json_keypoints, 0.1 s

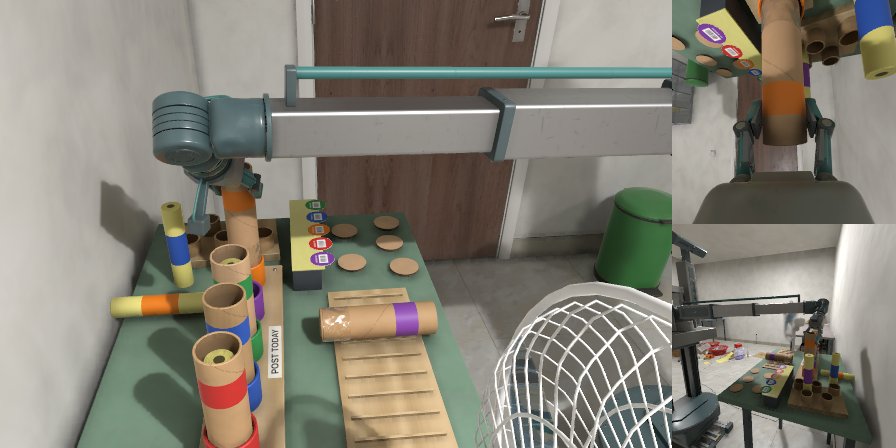R 1007 -63 203, -18 -69 -70, 97 -26 0, 51. Base. Camera 923 723 599, -8 -85 -51, -100 9 0
{"arm": {"points": [1029.4, 19.2, 287.6, 973.2, -54.1, 203.3, 1041.7, -72.3, 203.2]}, "base": [0.0, 0.0, 0.000]}

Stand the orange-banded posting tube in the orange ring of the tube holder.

{"arm": {"points": [1029.6, 19.2, 252.6, 974.7, -54.5, 168.3, 1040.3, -71.9, 168.1]}, "base": [-0.2, 0.0, 0.000]}
